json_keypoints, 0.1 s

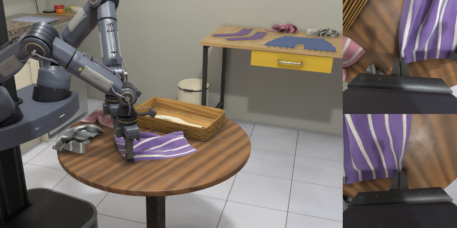R 557 -38 29, 0 0 -100, 77 -64 0, 2. L 431 71 46, 0 0 -100, 66 -75 0, 2. Camera 1275 -1134 731, -42 82 -39, 89 45 0
{"right": {"points": [556.7, -38.9, 148.6, 548.4, -31.2, 28.7, 565.5, -45.5, 28.6]}, "left": {"points": [431.5, 71.2, 165.6, 438.6, 62.6, 45.6, 424.2, 79.3, 45.6]}}

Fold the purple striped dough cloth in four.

{"right": {"points": [553.1, -42.0, 168.9, 543.9, -33.1, 48.9, 562.5, -49.8, 48.9]}, "left": {"points": [431.7, 72.4, 178.0, 438.2, 64.8, 58.0, 424.7, 79.6, 58.0]}}
